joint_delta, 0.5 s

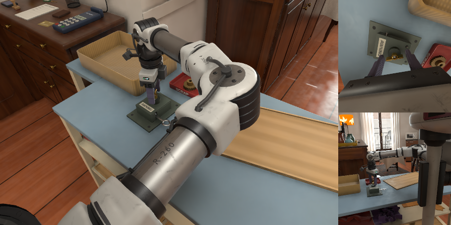R joints 4 100 -98 82 -79 83 -45, 709 356 77, 0 1 -100, 84 54 0, 58. Torso joints 576. Base. Camera 340 -130 576, 48 54 -70, 72 -70 -5

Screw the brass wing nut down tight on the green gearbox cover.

R466497499472502503506500 B500500500
